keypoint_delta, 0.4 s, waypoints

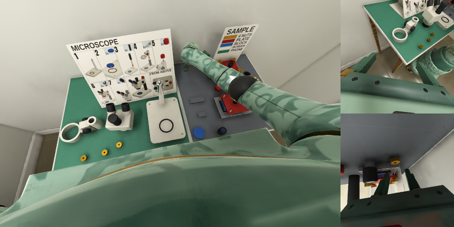R 228 521 550, 65 65 39, -51 -1 86, 42. L -606 427 -37, 41 67 62, 83 1 -56, 110. Base. Camera 575, 0 92 40, 100 0 0

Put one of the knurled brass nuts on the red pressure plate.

R502536502500501501500501501 B500500500
